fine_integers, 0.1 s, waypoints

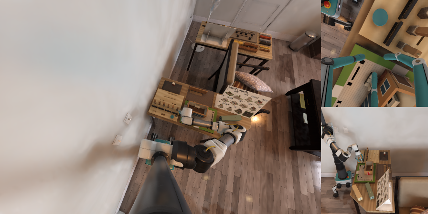R 405 -164 73, 19 -2 -98, 97 -14 19, 52, tips 0 -33 200, 28 16 200, -28 16 200. Base. Camera 30 1 1213, 35 8 -93, 20 -98 -1
40511,-16356,7311,22615,19588,1929,5195,0,-3252,19957,2791,1635,19971,-2801,1604,19960,0,0,0

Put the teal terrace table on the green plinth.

39031,-6453,5811,23410,20272,672,5407,0,-3319,19953,2905,1716,19969,-2910,1675,19950,-8,-25,2
